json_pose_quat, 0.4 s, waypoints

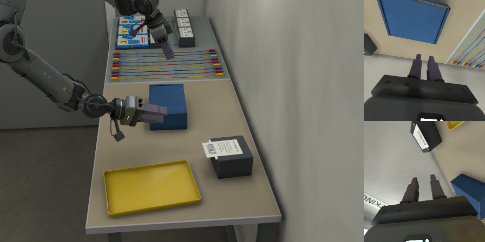R 319 -288 167, 96 10 -28, -30 38 -88, 32. L 373 29 226, 36 -2 -93, 5 100 -1, 19. Base. Camera 254 -1438 913, 9 83 -56, 99 -11 0
{"right": {"position": [0.319, -0.288, 0.167], "rotation": [0.520, -0.469, 0.648, -0.300], "gripper": 0.032}, "left": {"position": [0.373, 0.029, 0.226], "rotation": [0.181, 0.024, 0.983, -0.007], "gripper": 0.019}, "base": [0.000, 0.000, 0.000]}

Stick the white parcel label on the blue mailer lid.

{"right": {"position": [0.381, -0.359, 0.188], "rotation": [0.457, -0.559, 0.542, -0.429]}, "left": {"position": [0.373, 0.030, 0.229], "rotation": [0.175, 0.019, 0.984, -0.002]}}
